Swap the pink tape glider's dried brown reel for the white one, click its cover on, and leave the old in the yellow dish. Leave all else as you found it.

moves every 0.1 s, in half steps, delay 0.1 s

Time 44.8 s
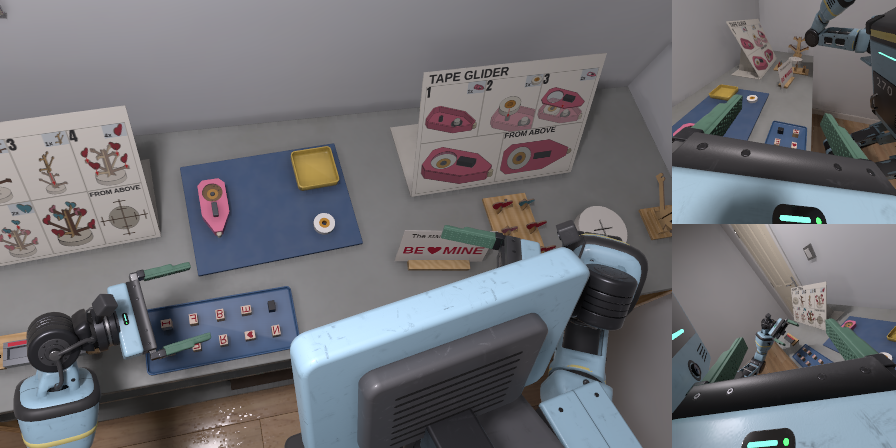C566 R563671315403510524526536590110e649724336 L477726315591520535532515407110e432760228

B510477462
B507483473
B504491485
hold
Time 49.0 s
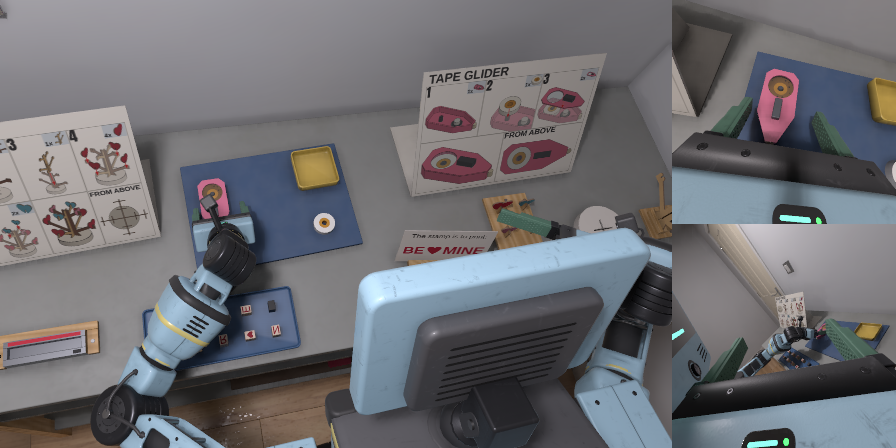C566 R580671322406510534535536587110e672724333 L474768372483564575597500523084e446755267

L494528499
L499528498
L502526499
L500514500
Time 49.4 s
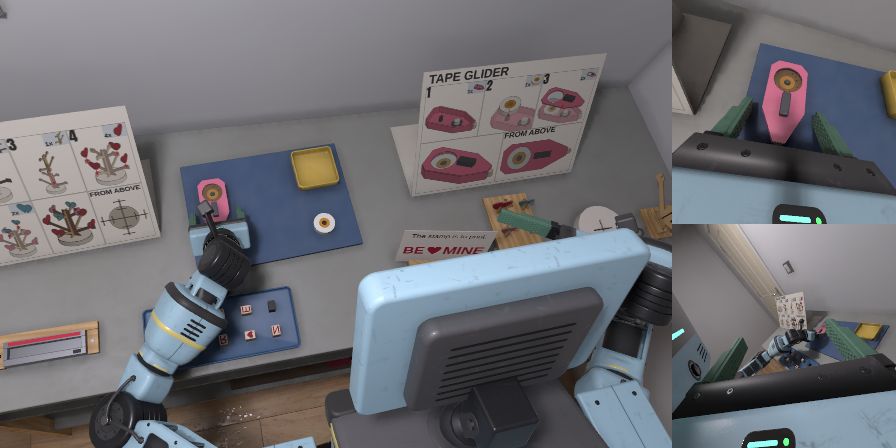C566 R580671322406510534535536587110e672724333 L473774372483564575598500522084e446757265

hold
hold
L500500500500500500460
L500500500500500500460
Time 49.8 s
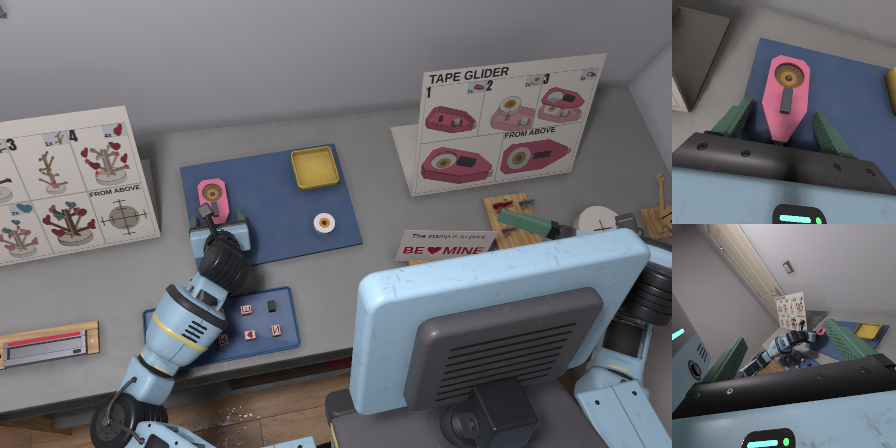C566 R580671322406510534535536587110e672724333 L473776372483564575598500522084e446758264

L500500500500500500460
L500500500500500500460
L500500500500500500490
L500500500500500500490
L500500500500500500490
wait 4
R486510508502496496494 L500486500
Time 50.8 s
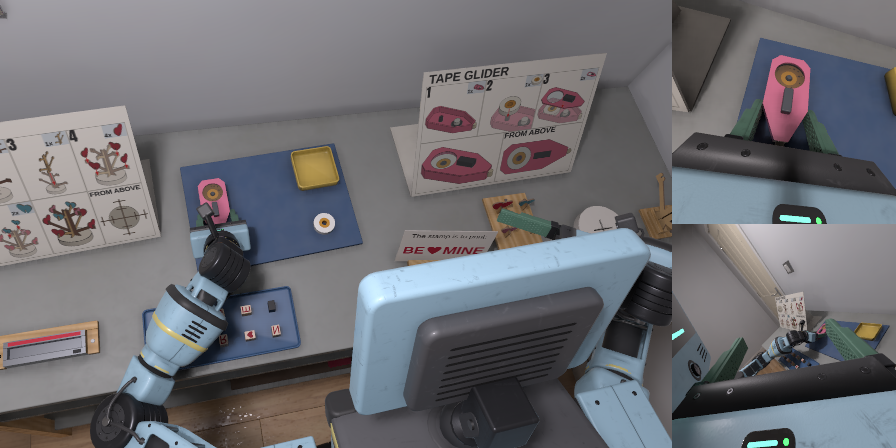C566 R580671322406510534535536587110e672724333 L473776372483564575598500522057e446758264

R468522518503492490480 L502470499500502500500
R448536528503486485500 L506456498500508500500
R434546536504482482485 L510454497500516500500
R427554540504480479500 L519468495500528497500
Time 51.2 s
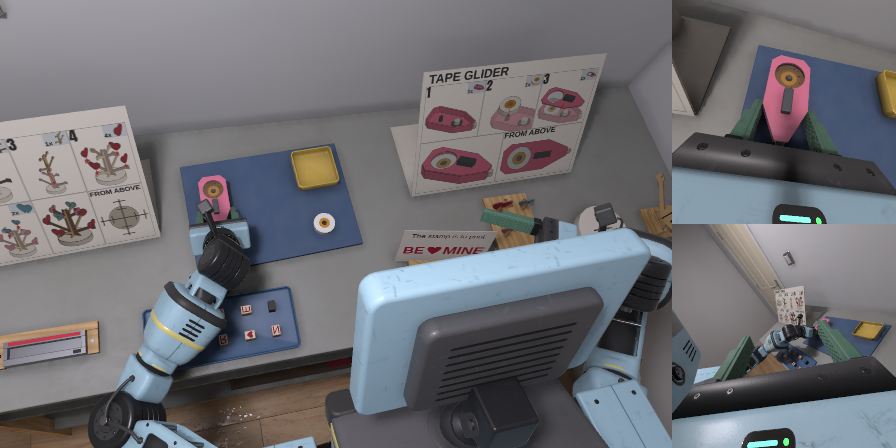C566 R573675325405516528532532589090e668727335 L473770372485564575598500519057e445756265

R425558541505480478484 L527482492500538497500
R427562540507478477500 L530490489500542500500e478476479
R428562538507478477485 L530492489500542500500e481476482
R430564537509478475500 L530494487500542500500
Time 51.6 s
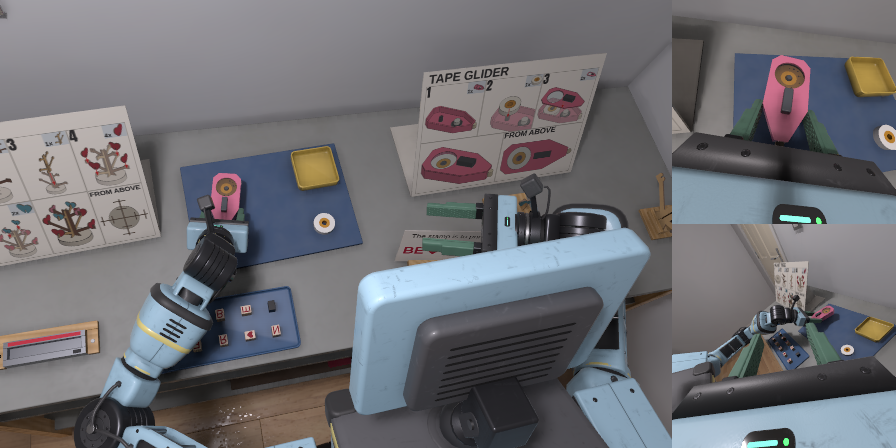C566 R557688334406531514522524595060e657731339 L478765370505564576600500494057e441751262

R430568537509478475488 L530496487502542499500
R432568536509478475500 L530496487502540499500
R433570535509476475500 L530498487500540500500
R435572534510476477500 L529500485500542500500
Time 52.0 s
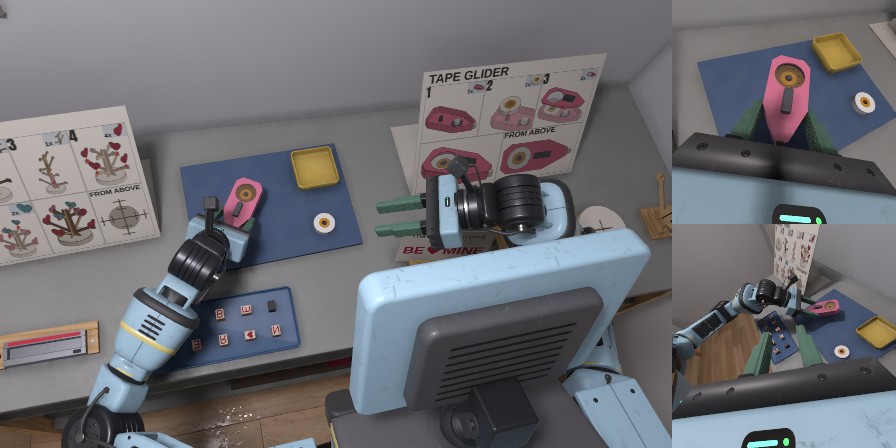C566 R542703342412547501509515598034e645732341 L485764367528564572593500464057e438748259

R438574534510476477500 L529502485499542498500
R438578534511476476500 L528502483499542498500
R438578531511476476500 L529502482500542500500
R441578529511476476500 L529504482502542499500
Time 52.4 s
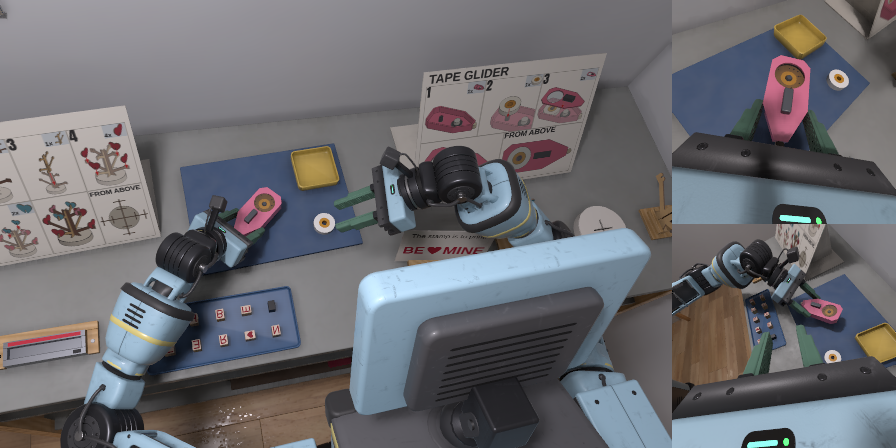C566 R528719349423563489492508599034e631731342 L491765364549564559577499437057e439747260

R442580530511476476500 L529506482502542499500
R445582530513474477500 L528510483500540500500
R445584528513474477500 L526512485500536500500
R447582526513476477500 L519522488500526500500
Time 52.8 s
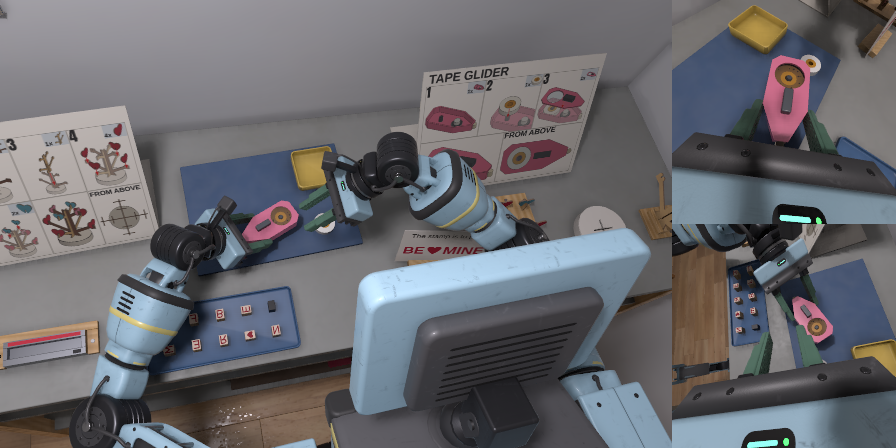C566 R515737356438576481474503596034e614728340 L497766360565564542554500416057e441749264

R450580521512480480500 L511532491500516500500
R459576509509486488500 L503536495500508500500
R468568498505494493500 L500532497
R476552496 L500522500
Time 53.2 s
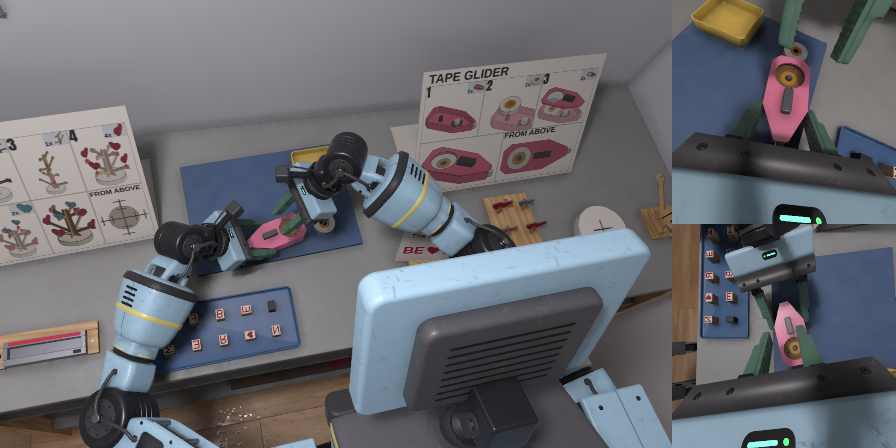C566 R505754360453586478459500591034e596725334 L500772358570564532542500409057e443752266

R482536494 L500514500
R492520496 L500508500
hold
hold
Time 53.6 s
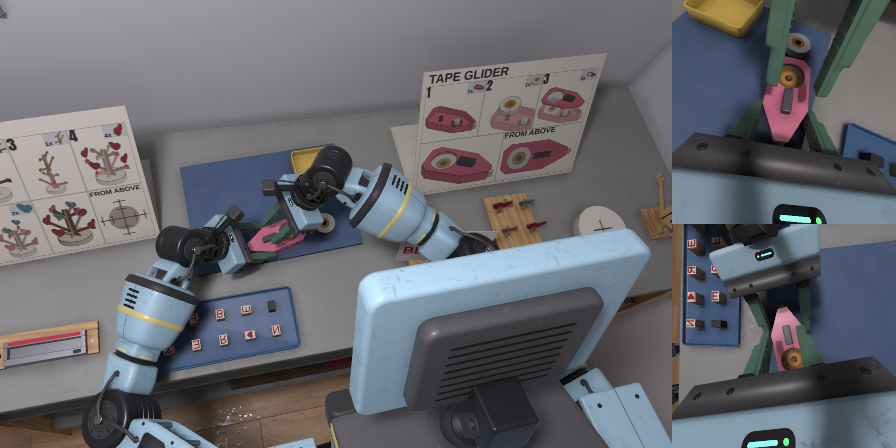C566 R501763358454586479458500591034e592727331 L500776358570564532542500409057e444753266

R496510501500498500500
R492522499500494500500
R492526499
R496526501500498500500
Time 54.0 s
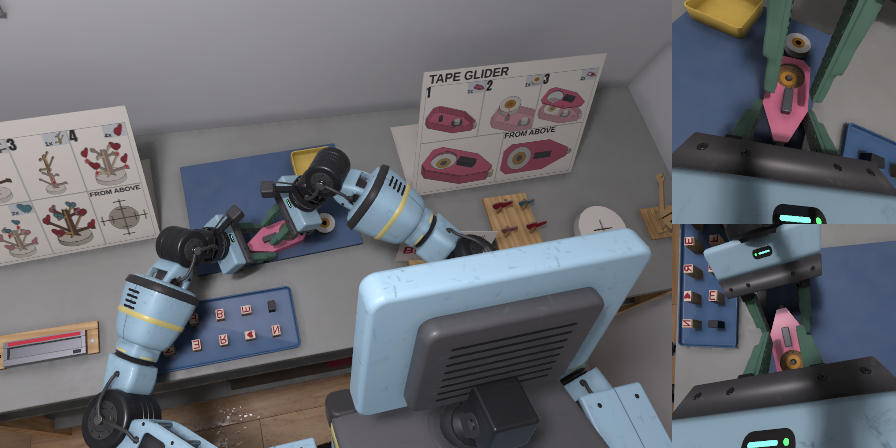C566 R500765358455586478457500590034e590728330 L500776358570564533542500409057e444753266

R498524501
R500520500
R500510500
hold
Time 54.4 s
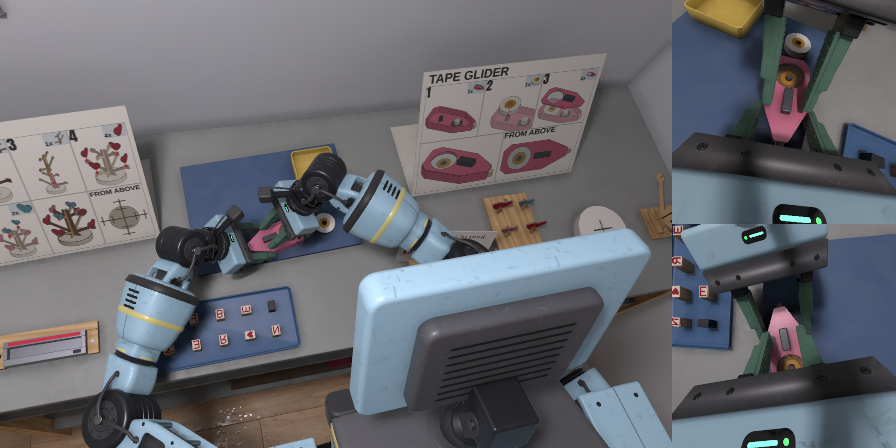C566 R499770358455586478456500590034e589730329 L500776358570564533542500409057e444753266

hold
R500500500500500500466
hold
hold
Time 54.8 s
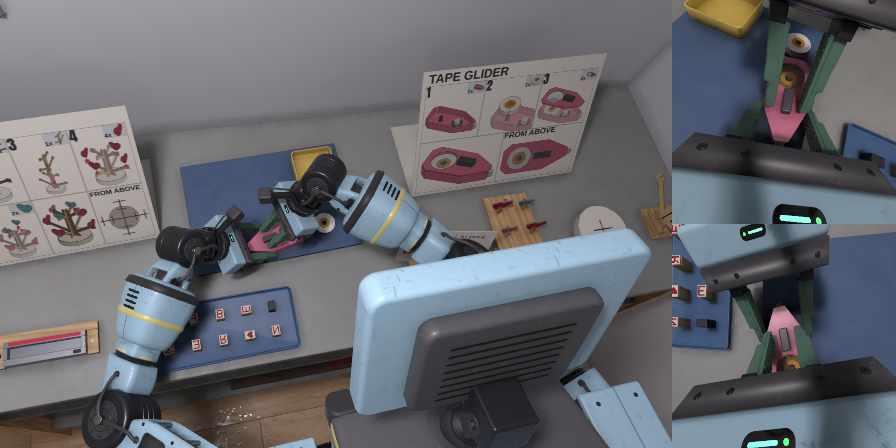C566 R499770358455586478456500590021e589730329 L500776358570564533542500409057e444753266

hold
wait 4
R498494501 L500504500
R498486501 L500506500
R498478501 L499510498498500501500
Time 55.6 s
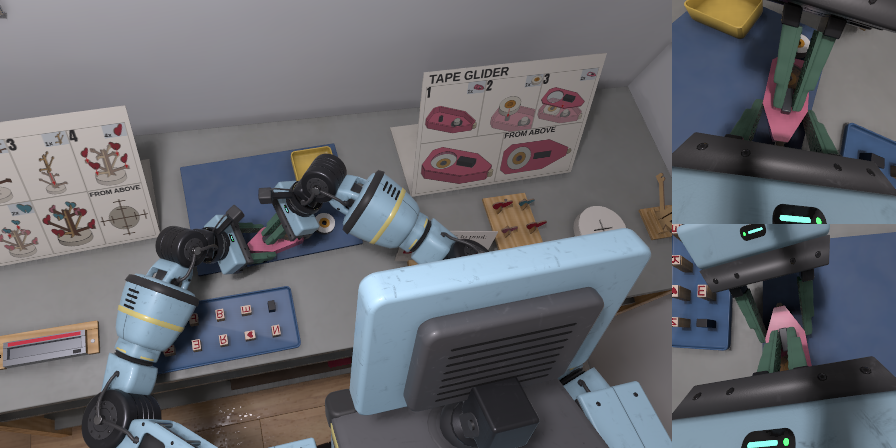C566 R499770358455586478456500590010e589730329 L500775358570564533542500409057e444753266

R500472500 L498514497
R500468500 L498520497
R500466500 L498526497
R501474502 L500518500
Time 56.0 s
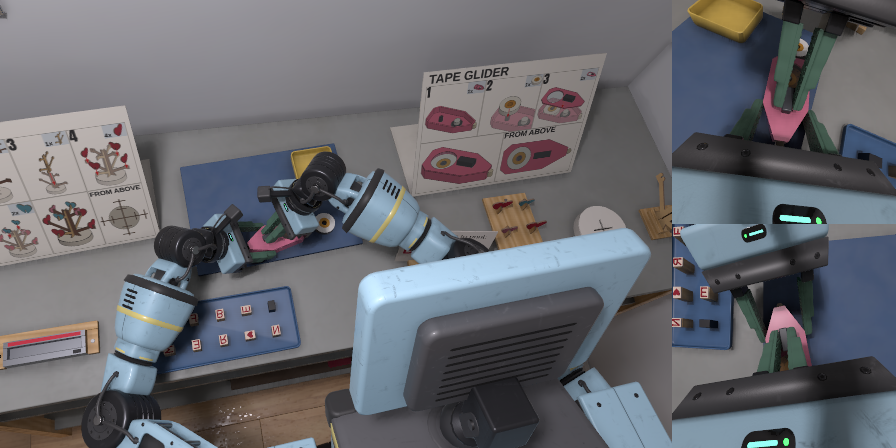C566 R499767358455587478456500590010e589728329 L500776358570563533542500409057e444753265

R501490502
R500496503
R500500503
hold
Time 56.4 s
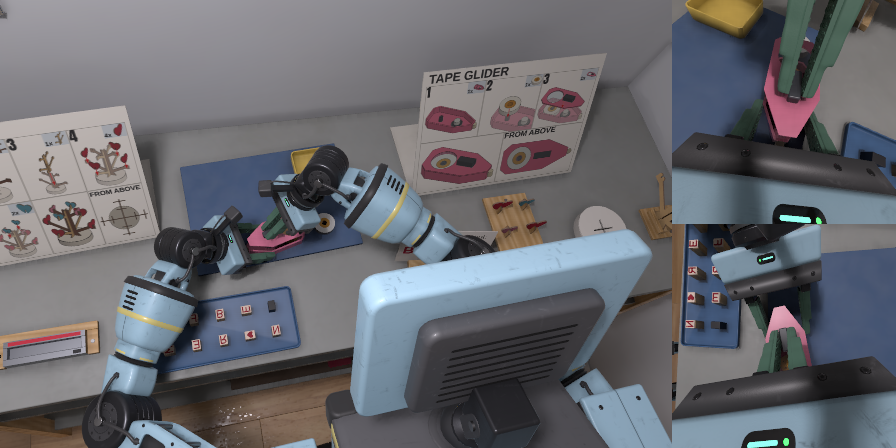C566 R499763358455586478456500590010e589726329 L500776358570563533542500409057e444753265

hold
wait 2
R498504504
hold
hold
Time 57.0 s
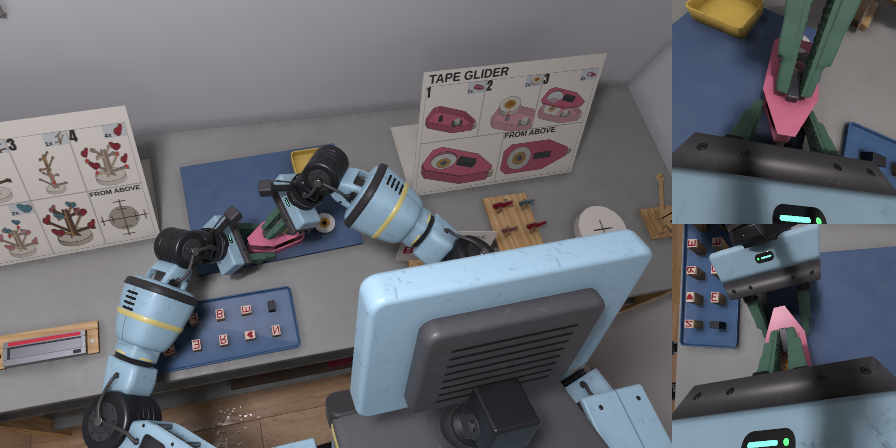C566 R499763359455586478456500590010e589726329 L500776358571563533542500409057e444753265

hold
R516498510
R536494520
R560490531
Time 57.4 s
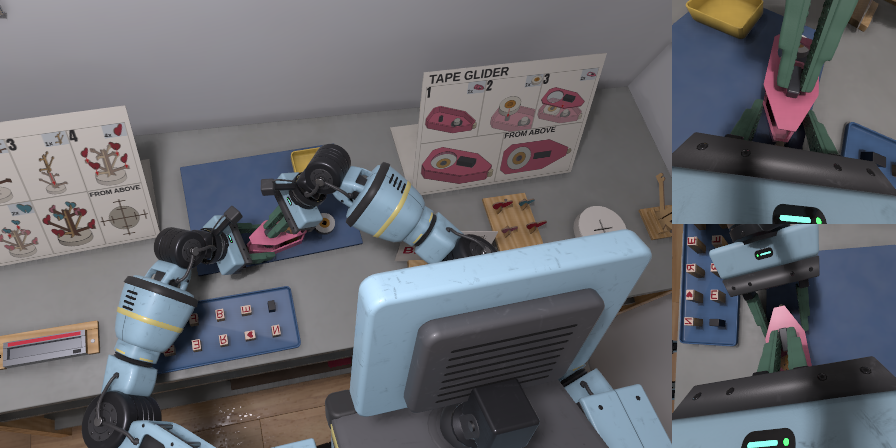C566 R502763360455587478456500590010e590726330 L500776358571563533542501409057e444753265

R577486539498498501500 L499516498
R587486546 L499498498
R590488546497498502500 L497476500499500506500
R590488546 L498446507510508513500
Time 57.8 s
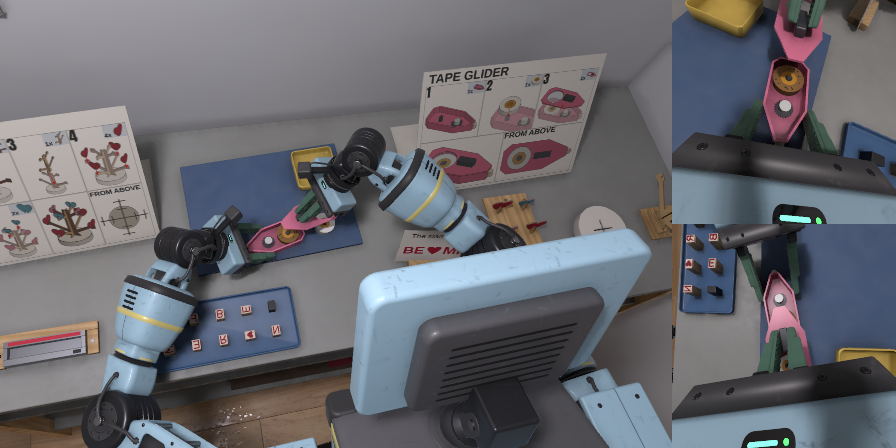C566 R518760369454586477455500589010e604728337 L500775358570564532542500409057e444753265

R591486545498498501500e561506516 L501426517523518520500
R587486543 L509434531536530530500
R579490539498500501500 L515454542545538538500
R558490531498500501500 L519464546548542541500
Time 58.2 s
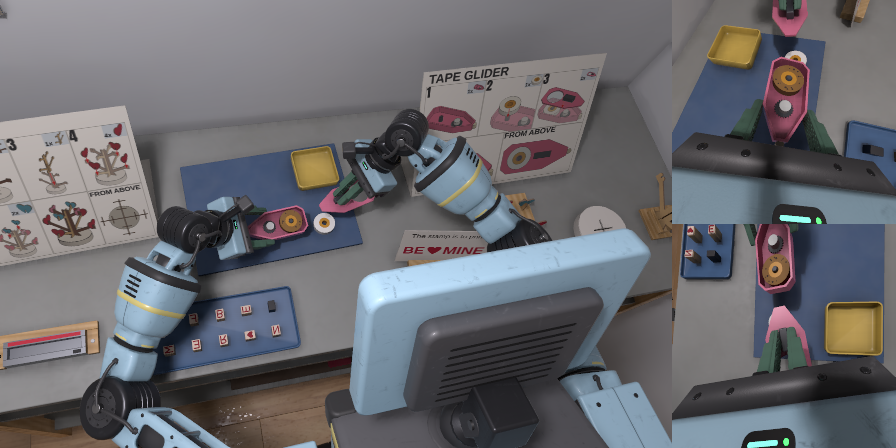C566 R538757378453585476454500589010e618729341 L500762363563569535524526406057e444747271

R539494520 L521466550547542544500
R517498509 L522468551546544545500
R505500503 L524472553544544547500
L526476556543544545500
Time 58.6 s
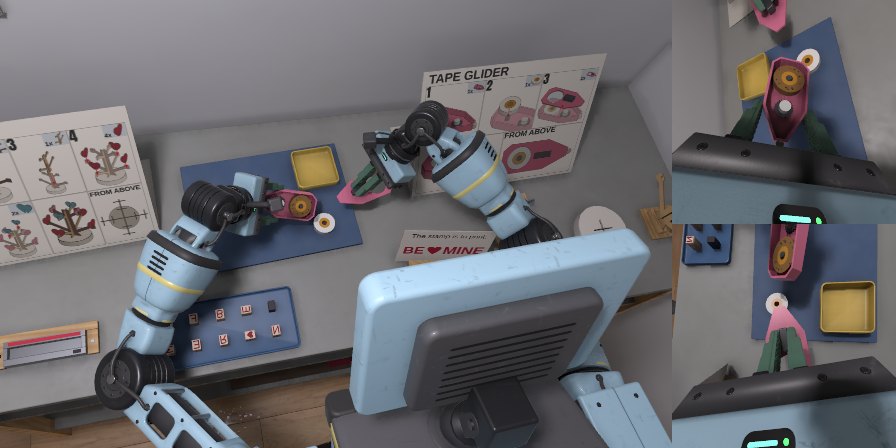C566 R545756382452584475454500589010e624729342 L505755373551575542481558421057e449742282

L527478557541546546500
L531480559541546549500
L533480561540546550500
L534484562538546552500
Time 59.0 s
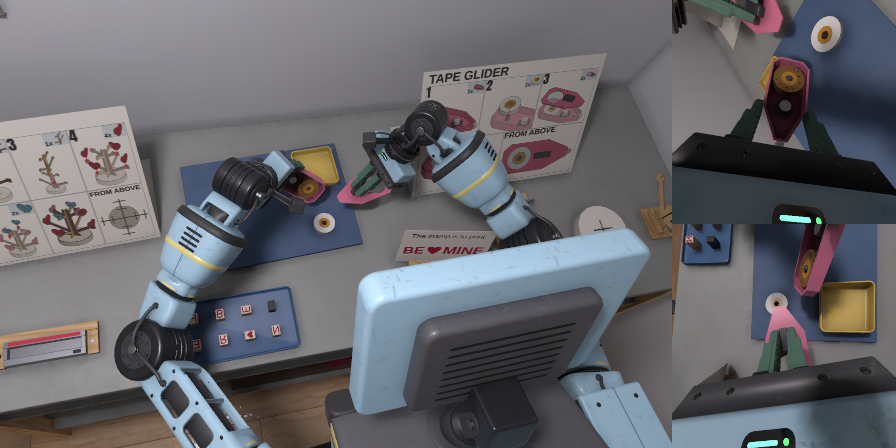C566 R545756382453585476454500589010e623729342 L512750386539577550436562455057e456737292

L536488566537546550500
L538492567535544551500
L540494567534544552500
L542496566531542552500
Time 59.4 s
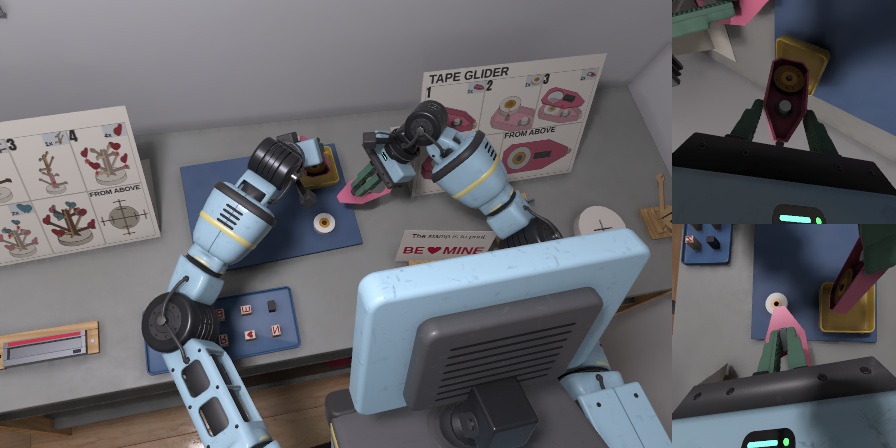C566 R545756382453585476454500589010e623729342 L520748400528575559408538496057e467730302

L539498563527538550500
L528500549521530540500
L520500532515520526500
L510502515507510512500
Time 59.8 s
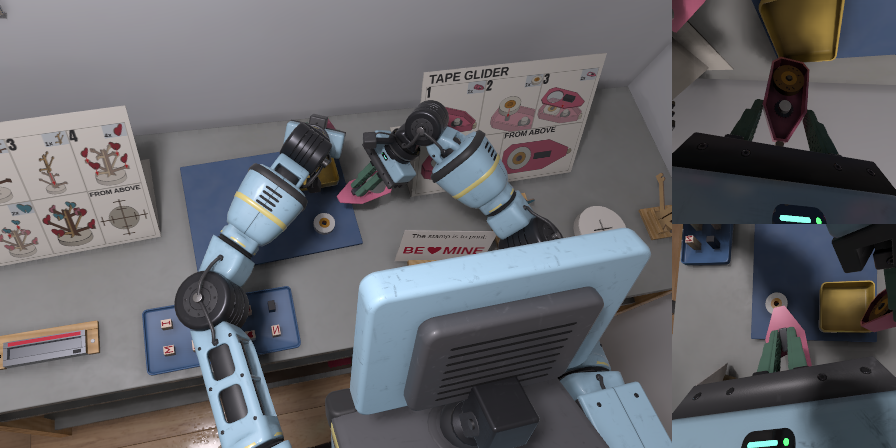C566 R545756382453585476454500589010e623729342 L527747412520572566403504525057e479725309

L504500505502502503500
hold
hold
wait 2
R502498499
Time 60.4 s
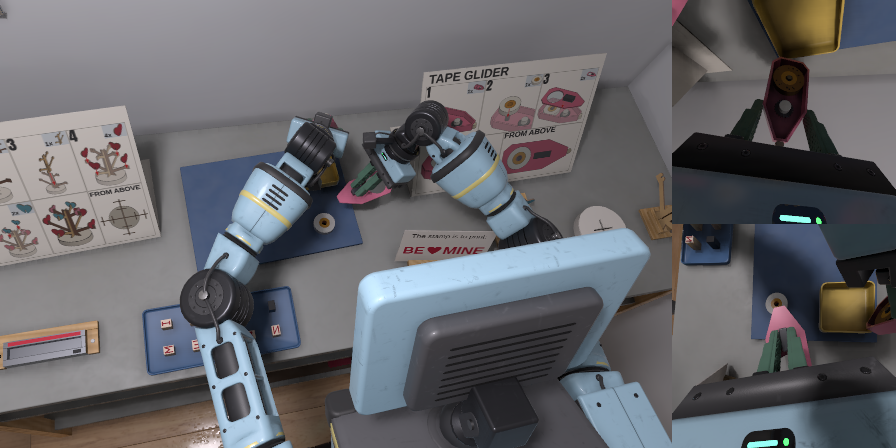C566 R545756382453585476454500589010e623729342 L528748414519571568404500527057e481724310

hold
R502498499
hold
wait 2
L496502495506500498500
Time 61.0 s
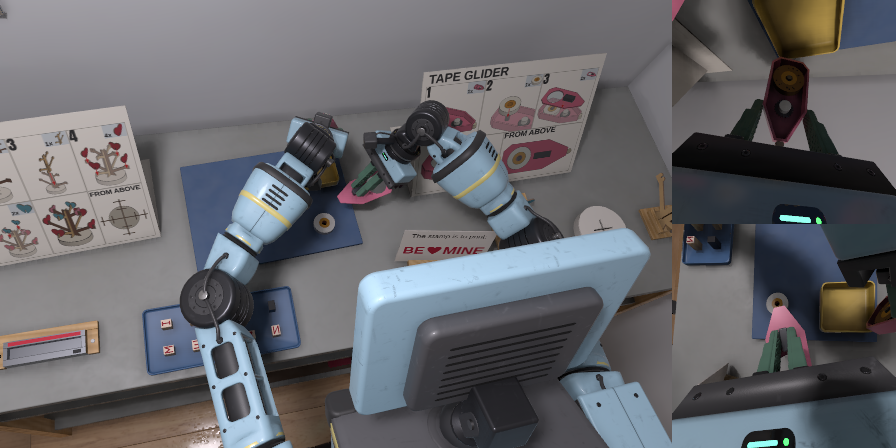C566 R545755382453585476454500589010e624729342 L528748414519571567404500527057e481724310

L497506490513500497500
L494512482521500494500
L494514477527500492500
L492516473531500491500
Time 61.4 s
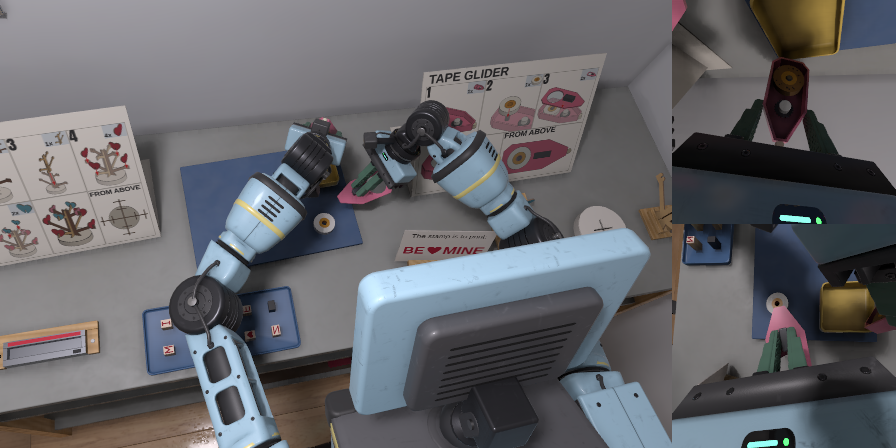C566 R545755382452585476454500589010e624729342 L527749412520565574404500527057e475728307

L493516472534502491500
L493516472532502492500
L493512475529500492500
L495508481522500493500
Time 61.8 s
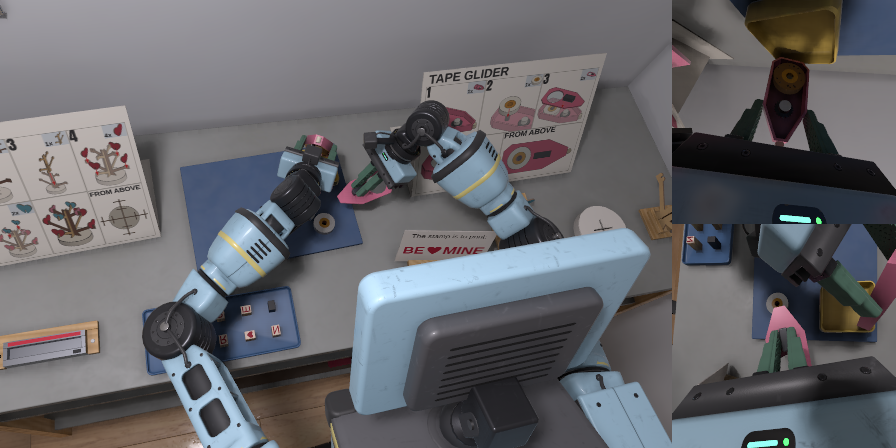C566 R545755382453585476454500589010e624729342 L525752406524544586404500527057e465740298

L497506487515500496500
L498502494
hold
hold
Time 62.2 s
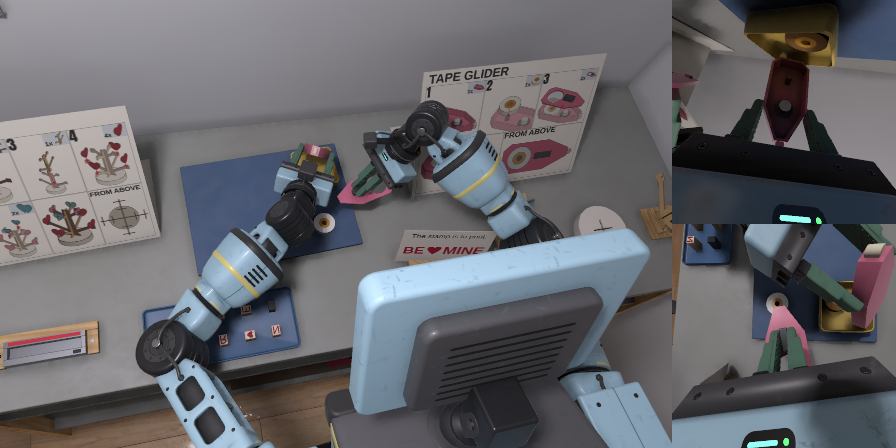C566 R545755382453585476454500589010e624729342 L524753403525533591404500527057e462747293

hold
L503488510488500501500
L502474516475500504500
L495462507462494494500
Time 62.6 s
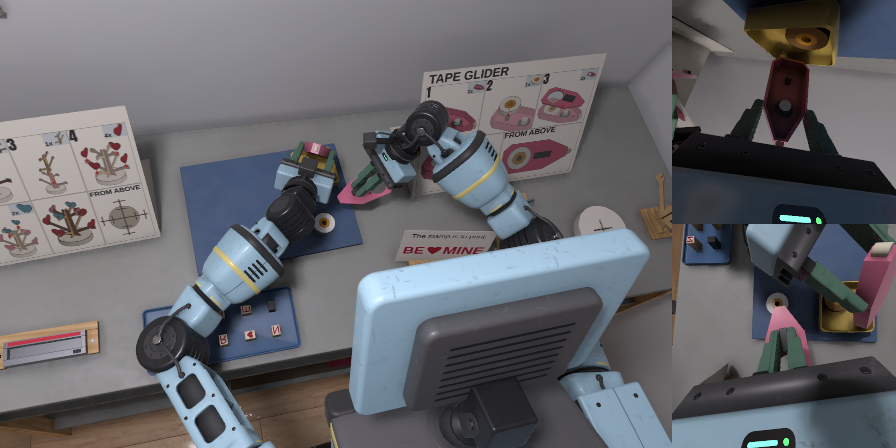C566 R545755382453585476454500589010e624729342 L525752404525538589404501527057e463745294

L484468490452486481500
L474480467453478463500
L468496449459470451500
L461506441460466445500
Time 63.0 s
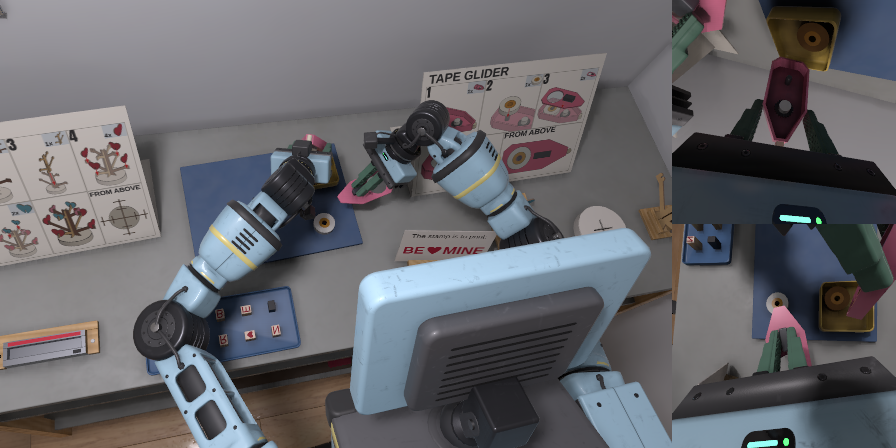C566 R545755382452585476454500589010e624729342 L521746400525560576404526511057e463733298

L464510442460464445500
L465512443459464448500
L467514445459464448500
L469516448458462449500
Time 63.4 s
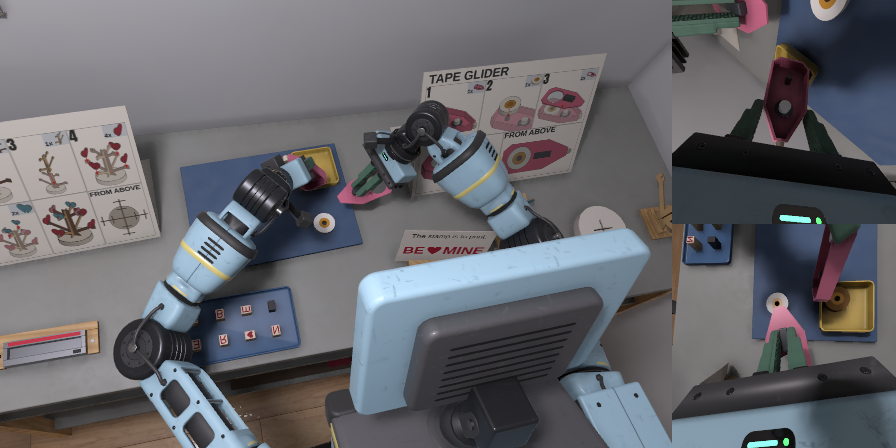C566 R545755382452585476454500589010e624729342 L513748387533570563423559475057e456736292

L472518448458462449500
L474520451457462452500
L474522451457462452500
L477524455456462453500
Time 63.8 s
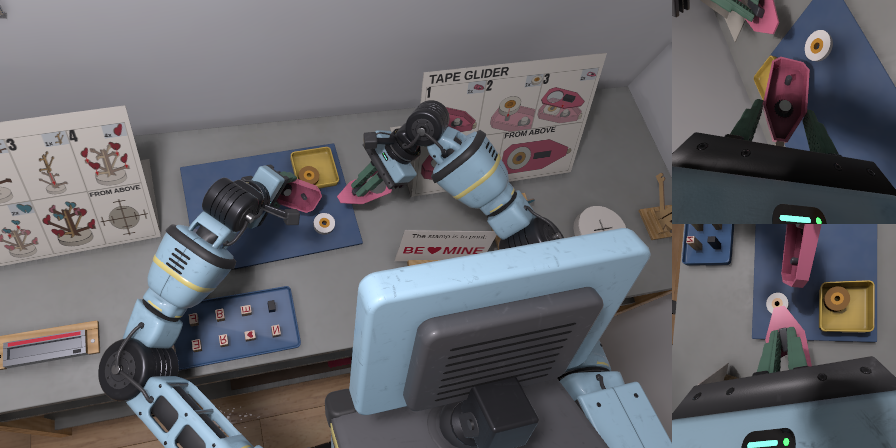C566 R545755382452585476454500589010e624729342 L507752376544574551461567437057e450740285

L480528455454462455500
L482530458454460455500
L483530460455460456500
L485532461453462456500
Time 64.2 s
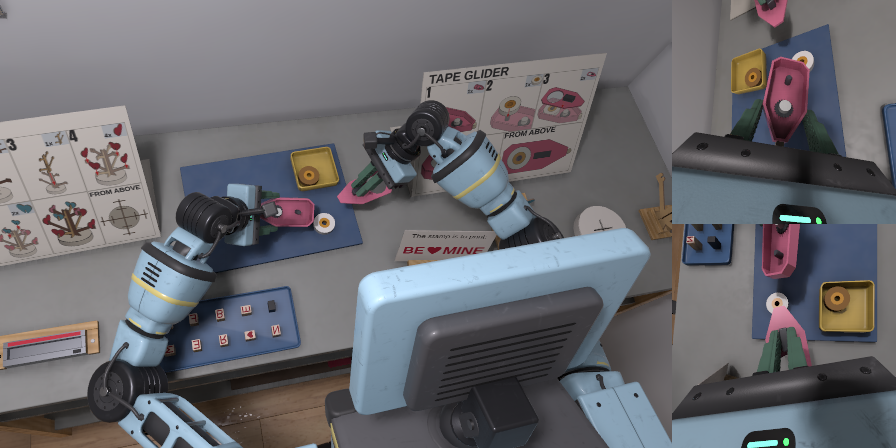C566 R545755382452585476454500589010e624729342 L503758367556572541504546412057e446744277

L486536463454462457500
L490542467456466461500
L490544475462472468500
L496546485477482480500
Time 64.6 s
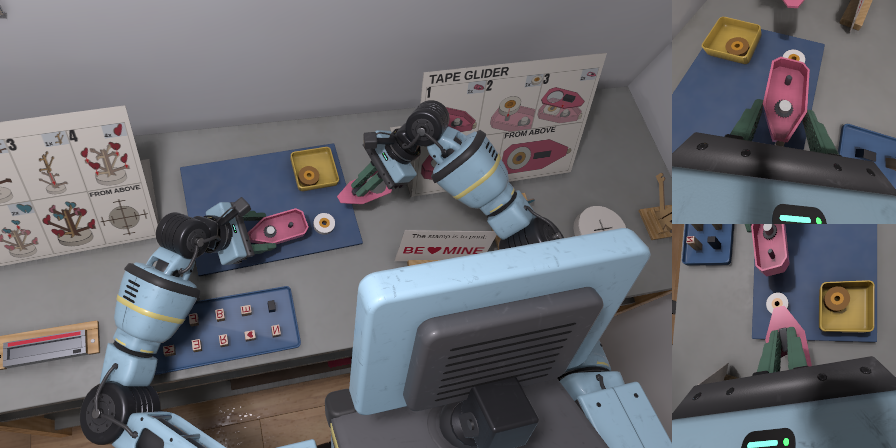C566 R545755382453585476454500589010e624729342 L500767359568566533537509408057e444749269

L498544494
L499534498
L500522500498500501516
L501510502
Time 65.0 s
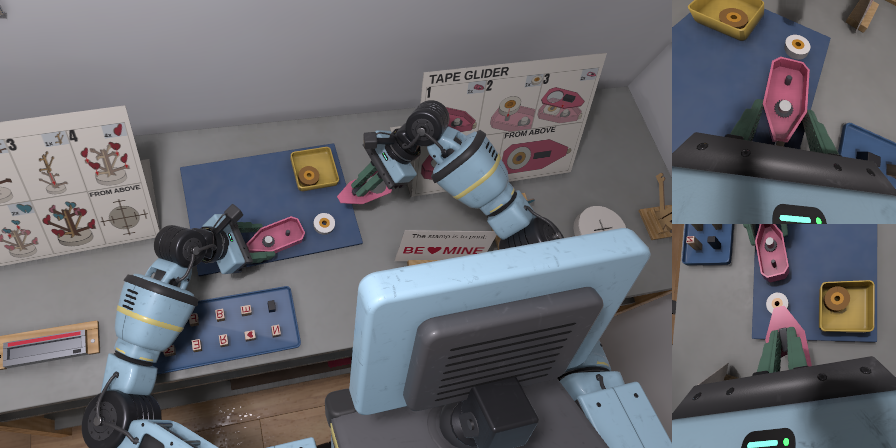C566 R545755382453585476454500589010e624729342 L500775358570564533543500409057e444753265

hold
hold
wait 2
L499484498
L499468498500500500496
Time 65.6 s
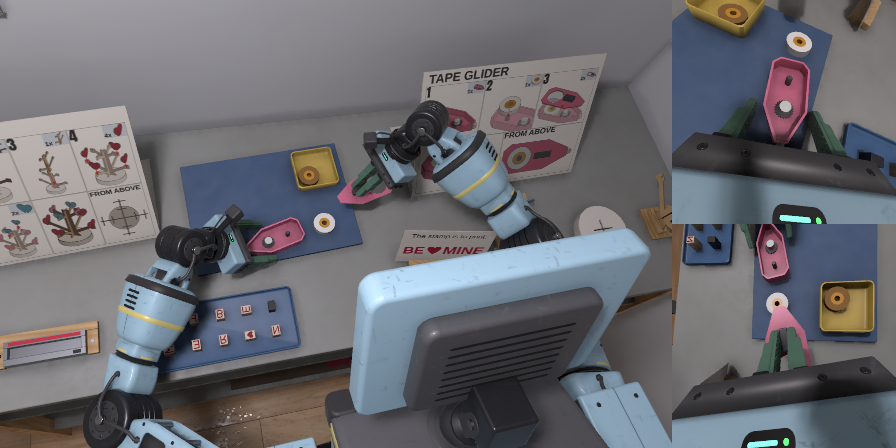C566 R545755382453585476454500589010e624729342 L500776358569564532543500410073e444754266

L515458506498500504500
L537460514496498508491
L561474526494498512500
L579492532493498513497
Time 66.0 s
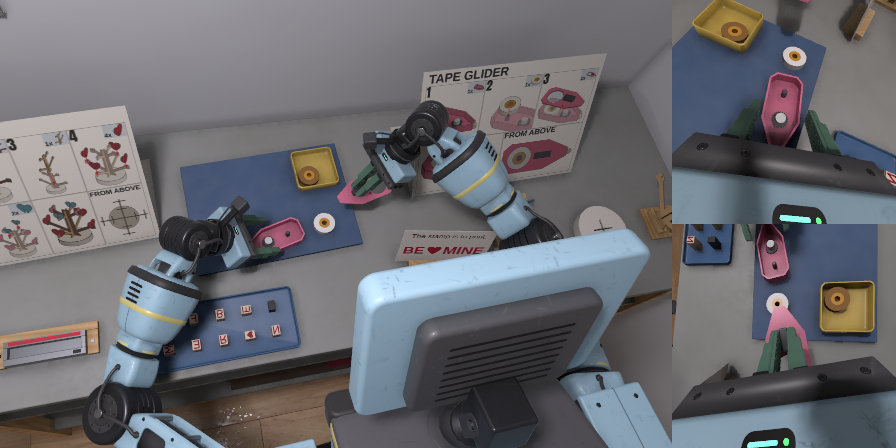C566 R545755382453585476454500589010e624729342 L503768359567567532543500410061e444750270

L584502536492498516500
L583504534492498516500
L579502532494498515500
L571504528494498512500
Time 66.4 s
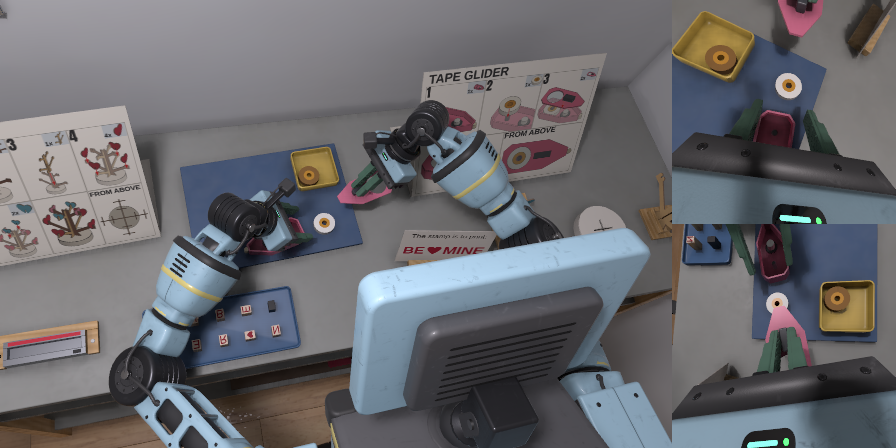C566 R545755382453585476454500589010e624729342 L521767366559576529544499410058e454748285

L552504520497498510500
L534504514498498507500
L516500508
hold
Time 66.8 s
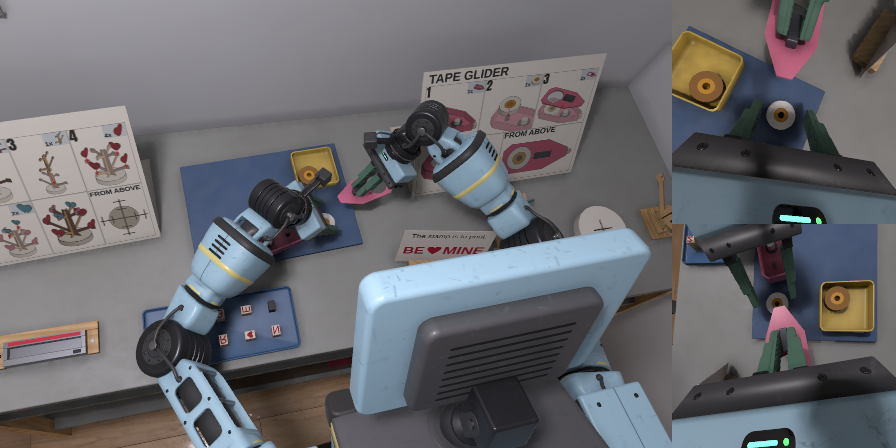C566 R545755382453585476454500589010e624729342 L533768371552581527546500411058e463746294

hold
L499510498
L499522498
L500526500
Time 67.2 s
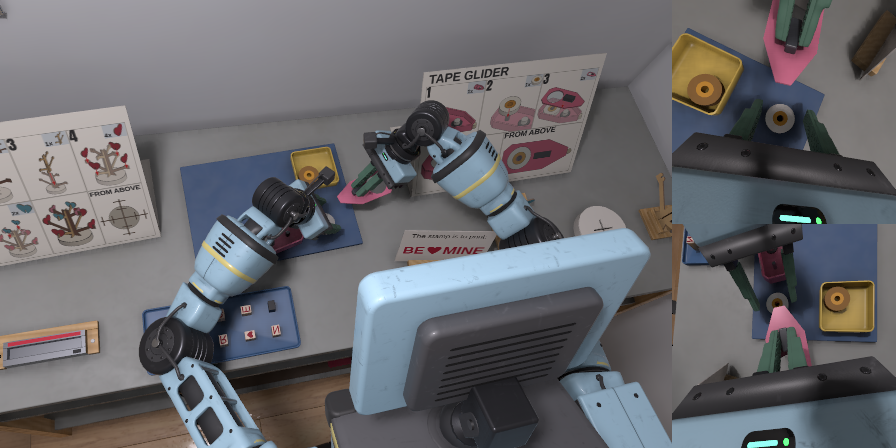C566 R545755382453585476454500589010e624729342 L533769371552581527546500411058e464746294

L500524500
L500520500
L500516500
L500510500
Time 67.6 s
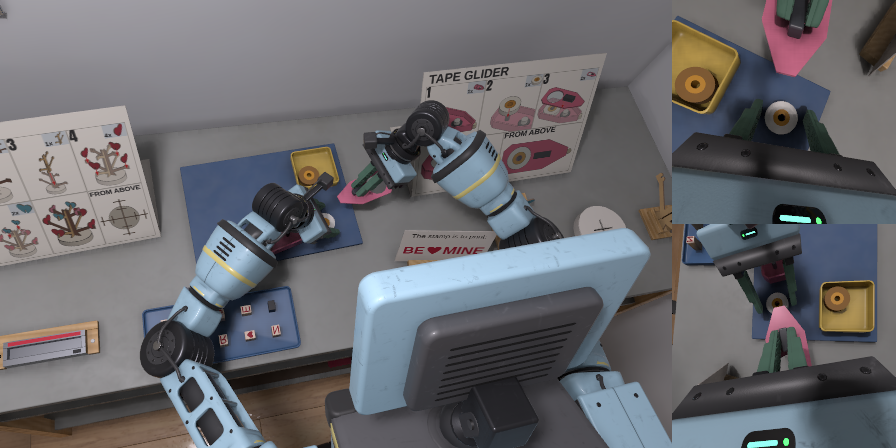C566 R545755382453585476454500589010e624729342 L533774371552581527546500411058e464749293

hold
hold
L499500498500500500460
L500500500500500500460
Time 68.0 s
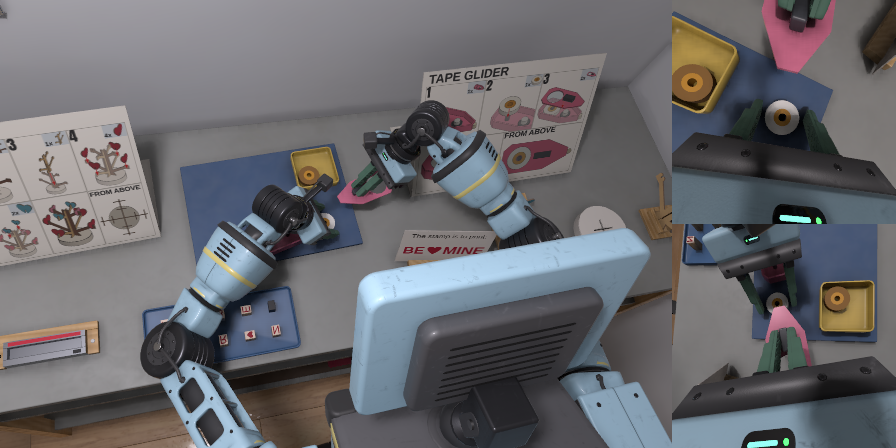C566 R545755382453585476454500589010e624729342 L533775371552581527546500411058e464749293

L500500500500500500460
L500500500500500500490
L500500500500500500490
L500500500500500500490
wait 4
L500486500
L497470500
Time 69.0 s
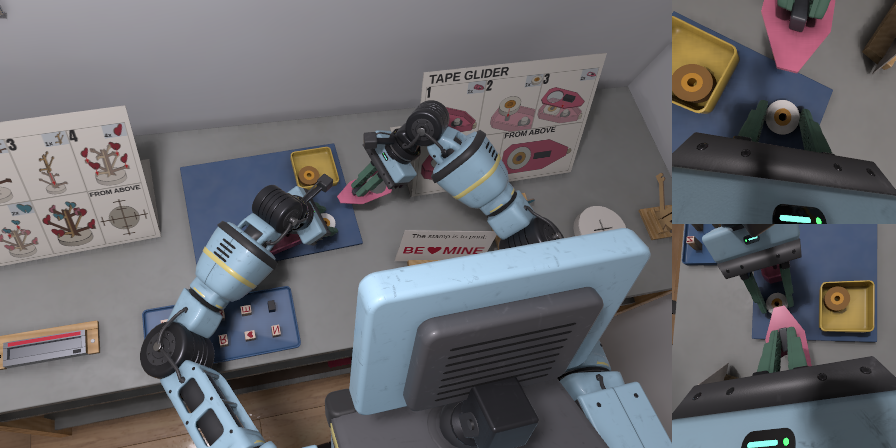C566 R545755382453585476454500589010e624729342 L533775371552581527546500411045e464749293

L483458495500494500500
L469458489500488500500
L444470480500482500500
L426486474500478500500
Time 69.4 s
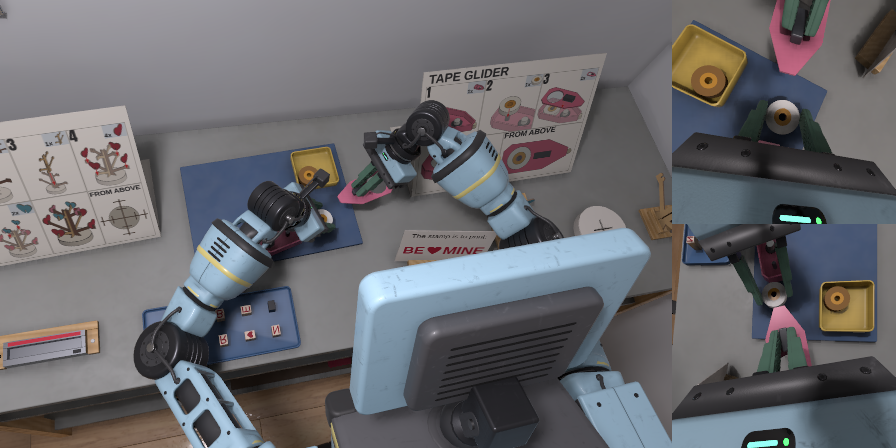C566 R545755382452585476454500589010e624729342 L530767370551581529550500413045e461746292

L426496477500476500500
L437500481500480500500
L462512487498488501500e475496471
L483518495
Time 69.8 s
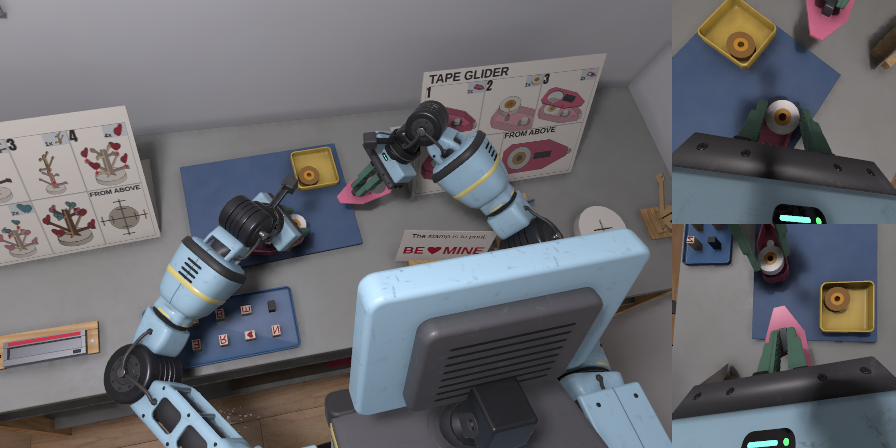C566 R545755382452585476454500589010e624729342 L515765365546581537563500422045e451745282

L497514500500498500500
hold
hold
hold
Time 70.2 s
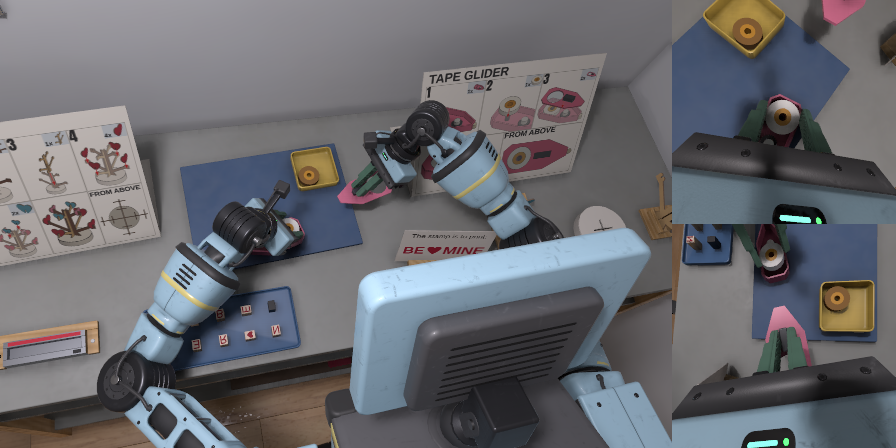C566 R545755382453585476454500589010e624729342 L513768365544581538565500424045e449746280

L500506500
L500510500
L500512500
L500508500
L500508500
